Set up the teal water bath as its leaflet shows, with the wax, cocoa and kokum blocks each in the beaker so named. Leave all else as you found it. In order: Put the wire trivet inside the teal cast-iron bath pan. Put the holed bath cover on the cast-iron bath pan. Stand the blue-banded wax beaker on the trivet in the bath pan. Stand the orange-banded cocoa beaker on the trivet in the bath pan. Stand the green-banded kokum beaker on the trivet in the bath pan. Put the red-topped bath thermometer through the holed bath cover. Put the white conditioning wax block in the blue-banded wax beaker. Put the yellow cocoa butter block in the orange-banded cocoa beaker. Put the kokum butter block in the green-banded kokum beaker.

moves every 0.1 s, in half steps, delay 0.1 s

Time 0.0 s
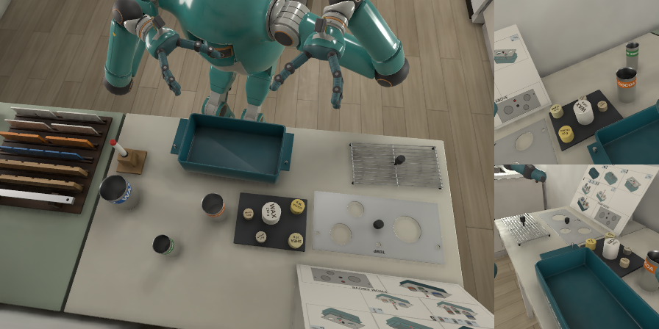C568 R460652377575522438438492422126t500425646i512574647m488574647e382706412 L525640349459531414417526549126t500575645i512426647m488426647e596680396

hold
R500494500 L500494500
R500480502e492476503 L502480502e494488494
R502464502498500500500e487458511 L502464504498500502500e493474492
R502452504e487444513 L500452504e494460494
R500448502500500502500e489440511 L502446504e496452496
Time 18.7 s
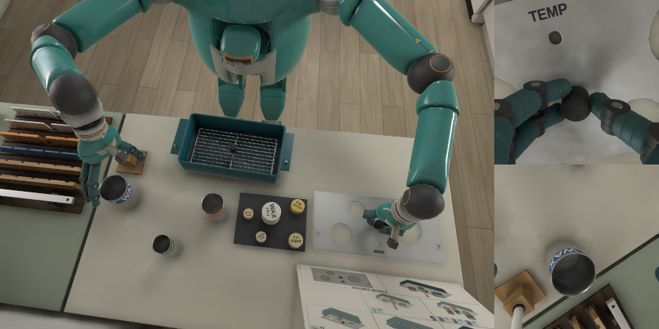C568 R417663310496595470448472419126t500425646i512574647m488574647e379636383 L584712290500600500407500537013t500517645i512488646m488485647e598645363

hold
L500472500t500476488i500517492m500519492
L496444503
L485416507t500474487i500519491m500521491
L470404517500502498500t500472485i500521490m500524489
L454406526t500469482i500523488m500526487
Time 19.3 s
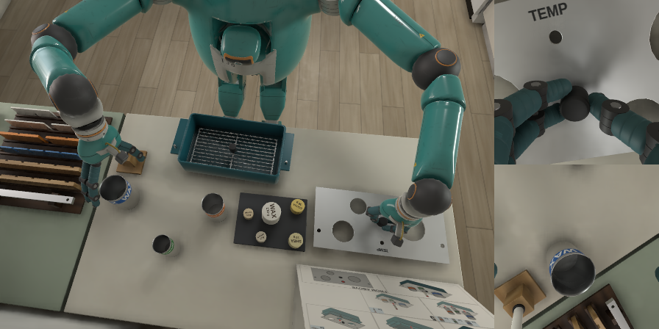C568 R417663309496595470448472419126t500425646i512574647m488574647e379636383 L582700291500600499407500536012t500516645i512488646m488485647e600637364

L439420535
L428438543502502500500e503466506
L419450546
L413462549500502500500
L411474550
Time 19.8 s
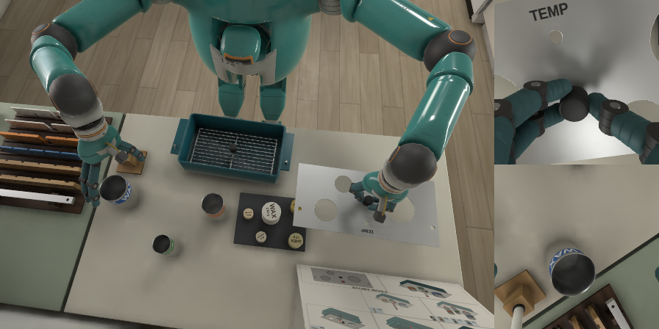C568 R417663310496595470448472419126t500425646i512574647m488574647e379636383 L563682302501600499407501538012t500515645i512488646m488485647e601630365

L409482550500502500500
L407486550
L407490552502502502500
L407494552502502502500
L407494550500502500500t500471483
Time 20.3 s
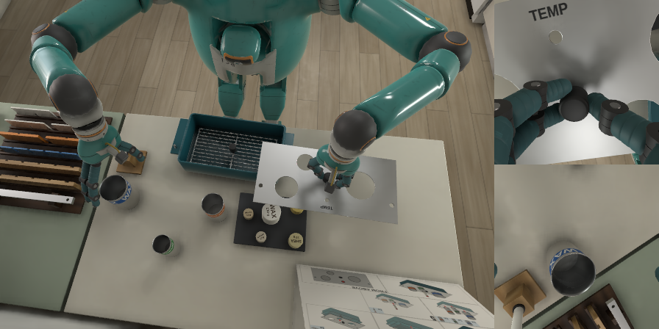C568 R417663310496595470448472419126t500425646i512574647m488574647e379636383 L538679315500600500408500539012t500515645i512488646m488485647e595629361

L409494550500502500500
L409494550500502500500
L407494550500502500500e445492473
L407496550
L407498552500502500500
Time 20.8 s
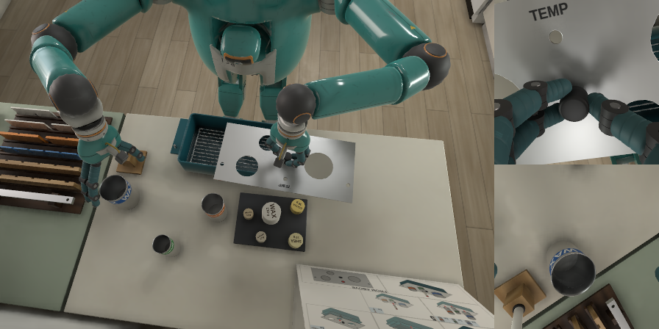C568 R417663309496595470448472419126t500425646i512574647m488574647e379636383 L515678327500600499409500541012t500515645i512488646m488485647e583629355

L407498552
L407500550
L411502548
L418506544
L437510535
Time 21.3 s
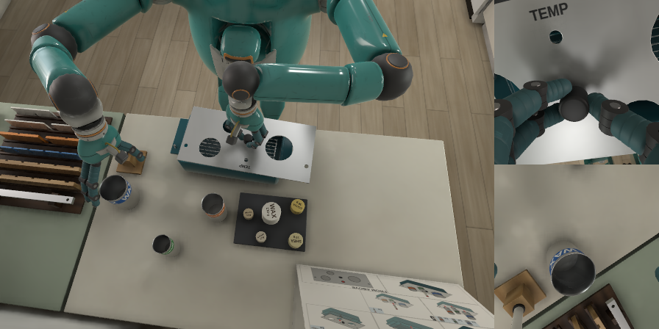C568 R417663310496595470448472419126t500425646i512574647m488574647e379636383 L488678342500600500409501542012t500515645i512488646m488485647e559628348

L457510524
L480508512
L493506505
L498504502
hold
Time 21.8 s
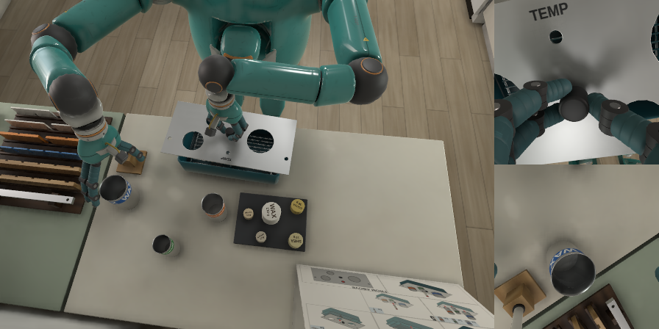C568 R417663310496595470448472419126t500425646i512574647m488574647e379636383 L479681347500600500409500542012t500515645i512488646m488485647e553630348

hold
hold
L500508502500500498500
L501518504501498496500
L499524504501496496500
L498522502
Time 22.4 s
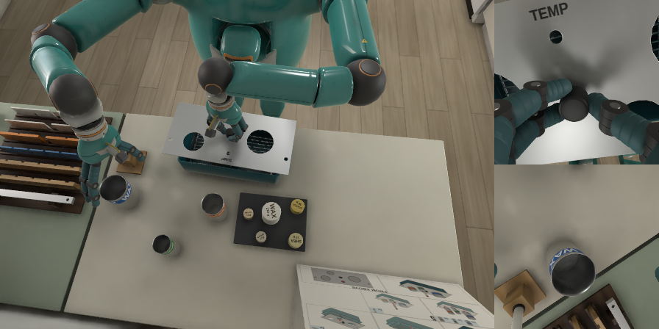C568 R417663310496595470448472419126t500425646i512574647m488574647e379636383 L480684347502600500409502541012t500515645i512488646m488485647e552631347

L500522502
L502522502500500498500
L500520500
L498516500
L500516500
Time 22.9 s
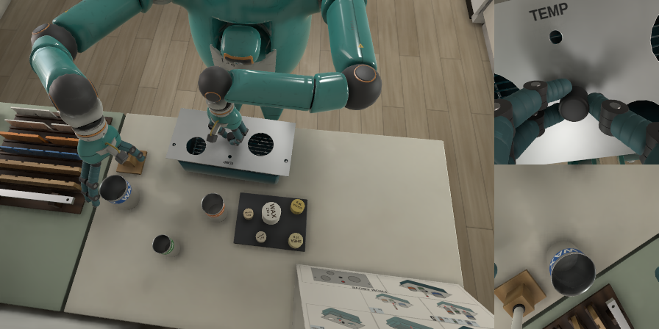C568 R417663310496595470448472419126t500425646i512574647m488574647e379636383 L480691347503600500408503540012t500515645i512488646m488485647e552635347

L500516500t500471485i500524488m500527486
L500510500
hold
hold
R490488502500508498500t500508500i500492500m500492500 L500500500t500485493i500513494m500514494
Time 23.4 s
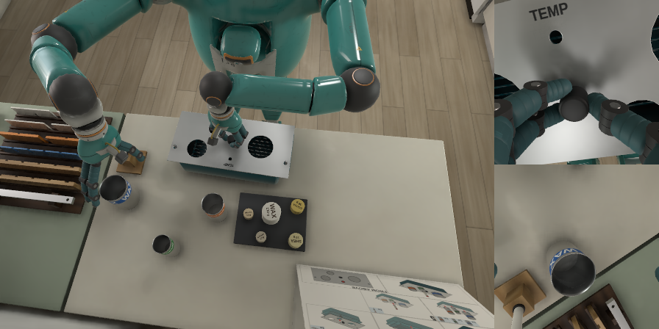C568 R417663310496595470448472419126t500425646i512574647m488574647e379636383 L480694348503600500408503540012t500515645i512488646m488485647e552636347

R480476503501520496500t500512500i500488500m500488500 L500498500t500500499i500501500m500501500
R468476505503534491500t500511500i500489500m500489500 Lt500501500i500499500m500499500
R459490507504546489500t500509499i500491499m500491499 L500492500t500502500i500497500m500497500
R455508508502556486500i500496500m500496500 L500476500t500503500i500496500m500497500
R461526507501560484500t500500501i500499500m500499500 L508460497t500507500i500490500m500493500
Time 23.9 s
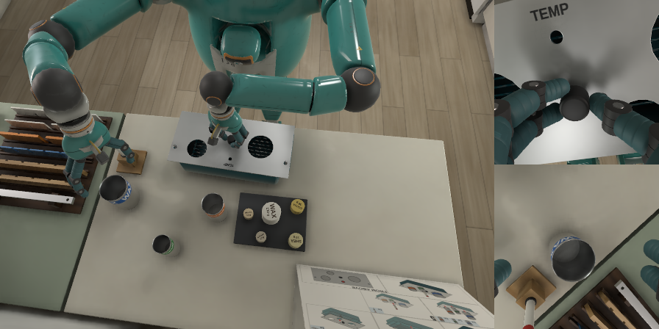C568 R409659311495596473425479437102t500440646i512559647m488559647e377635385 L480692347503600500408503540018t500519645i512485647m488482647e552635347

R466538506499562484500t500509502i500489501m500489501 L529452481498496502500i500491500
R472544505498562486500t500501500i500499500m500499500 L553452465496494503500t500504500
R480548503495562485500t500509500i500492500m500492500 L573454451492488503500i500498500m500499499
R485548505493562485500t500497498i500504499m500504499 L584460443490484504500
R489548504492558487500t500497499e485524519 L587464440489482504500
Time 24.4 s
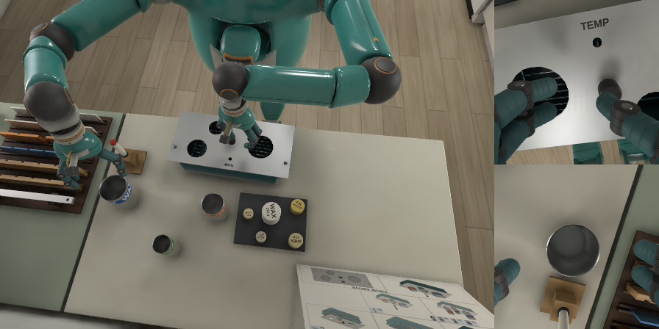C568 R401670312495596474401492489090t500446646i512553647m488553647e373642390 L492680339501600496406502534031t500525645i512476647m488476647e567628350

R492548501492552489500 L589468440489482504500
R496548501493538493500 L589470440489482504500
R498546502495522495500t500499500 L589474440489482504500
R500528502i500501500m500501500 L587472438487482504500e567482533
L589472438486482502500e561482534
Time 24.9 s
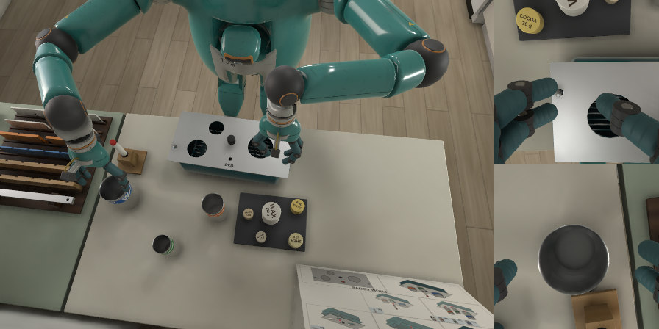C568 R400683313493595471403500525098t500442646i512557646m488557646e370648393 L516672322498599485402501517031t500525645i512477647m488477646e588624358

L589474440488482502500e552486534
L589474440488482502500
L589474438486482500500
L587478438488482500500
L585480441490486502500
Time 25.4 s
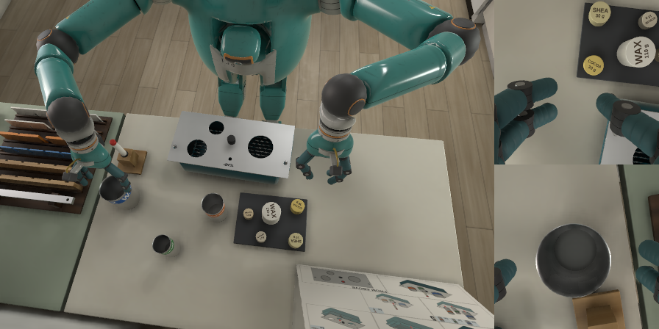C568 R400683313493595471403500525099t500441646i512557647m488557647e370648393 L538665307500597474400500502031t500525645i512477647m488477646e598622365

L582484443494492501500
L564494457496496501500
L540504471
L518506485
L505502495
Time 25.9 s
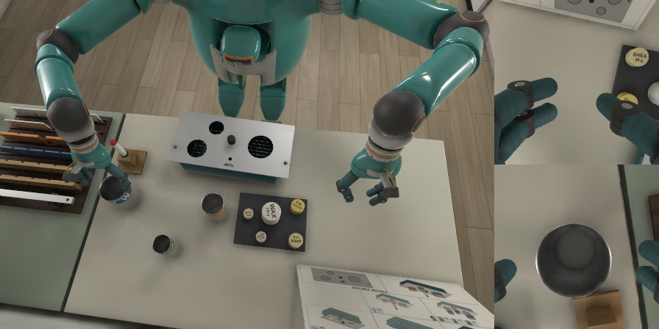C568 R400683313493595471403500525099t500441646i512557647m488557647e370648393 L557663295501595470400499495031t500525645i512477647m488477646e603622368

hold
hold
hold
R502522500t500505500i500496500m500496500
R504544499t500506500i500495500m500495500
R504552499i500495500m500495500
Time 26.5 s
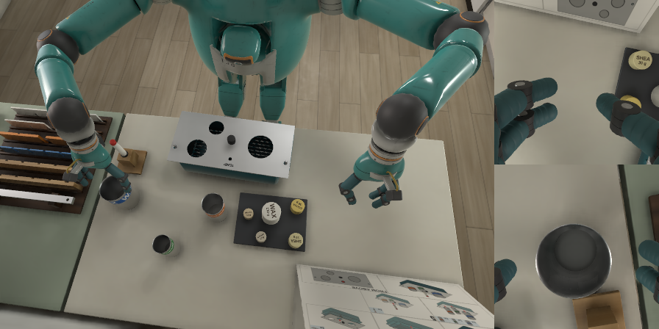C568 R400686313493595471403500525095t500444646i512556646m488556646e370651393 L558663294501595469400500495031t500525645i512477647m488477646e603622368

R502544500500502500500i500495500m500495500
R500526500i500495500m500495500
R500508500t500501500i500495500m500495500
R500500500t500503500i500495500m500495500
Rt500504500i500495500m500495500
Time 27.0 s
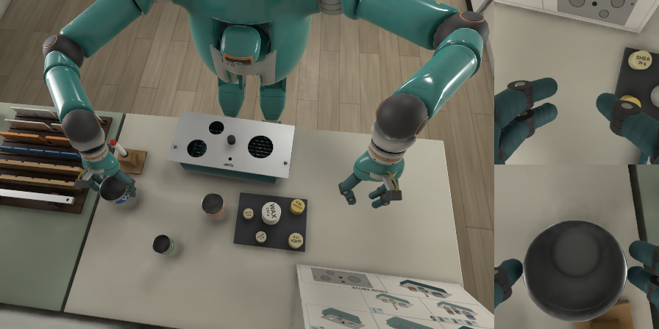C568 R400693313492595471403500525085t500447646i512549646m488549646e371654394 L558663294501595469400500495031t500525645i512477647m488477646e603622368

Rt500504500i500495500m500495500
Rt500504500i500495500m500495500
Rt500504500i500495500m500495500
Ri500495500m500495500
Rt500504500i500495500m500495500
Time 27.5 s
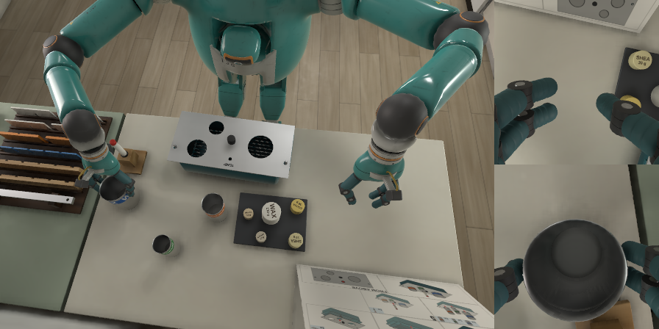C568 R400694313492595471403500525072t500453645i512542646m488542646e371654394 L558663294501595469400500495031t500525645i512477647m488477646e603622368

Rt500499500i500499500m500499500
Rt500506500i500496500m500496500
Rt500513499i500492499m500492499
R500496500t500517499i500488499m500488499
R502472500
R506442499500498500500t500517498i500486498m500486498
R518416501500492500500
R533406503500486500500e511452480
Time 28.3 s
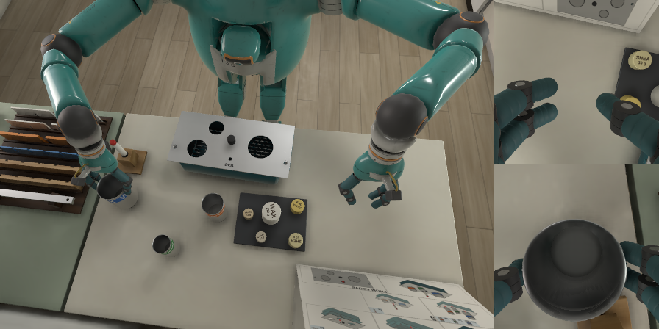C568 R401687312493595471403500525067t500455646i512540647m488539647e371651393 L558663294501595469400500495031t500525645i512477647m488477646e603622368

R554408505500480500500
R572420506500476500500
R588440507502474500500e532464464
R597452508500474500500e535458466
R603468509500476500500e541470465
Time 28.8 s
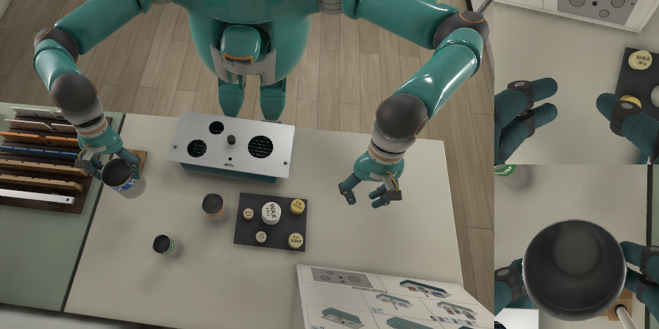C568 R417666314498595470400500506067t500455646i512540646m488539646e377640385 L558663294501595469400500495031t500525645i512477647m488477646e603622368

R607478510500476500500e543474464
R607490510502474500500e545474466
R608492512500474500500e547482466
R607492520500474498500e549492467
R605498533500474498500e550500469
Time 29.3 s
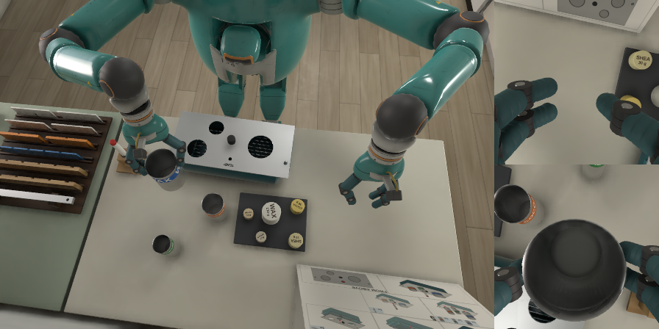C568 R449660317505595471402499480067t500455646i512540646m488539646e391633374 L558663294501595469400500495031t500525645i512477647m488477646e603623368

R599496544500474498500e547498476
R596498551500474500500
R595500555500474500500
R593502557500474500500
R593506557502476498500
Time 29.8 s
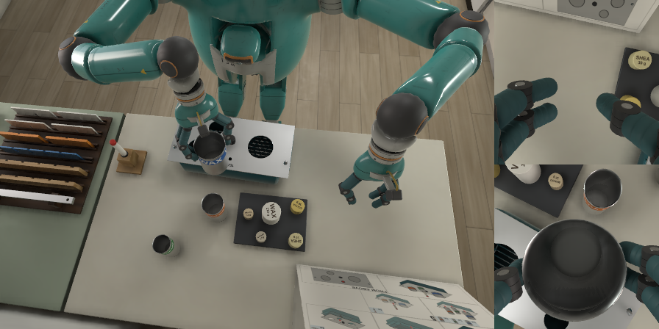C568 R473660329512595473409499459067t500455646i512540646m488539646e402632369 L558663294501595469400500495031t500525645i512477647m488477646e603622369

R591514556502478498500
R586526552500482500500
R577536548500488500500
R552542534
R528542520
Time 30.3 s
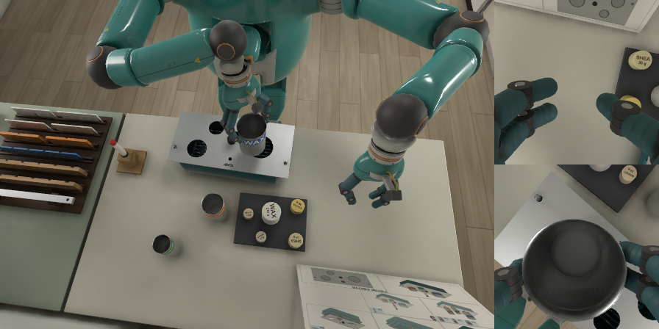C568 R498666344517596476418500443067t500455646i512540646m488539646e419636364 L558663294501595469400500495031t500525645i512477647m488477646e603622368

R509526507
R502510502
hold
hold
R502508498500500502500
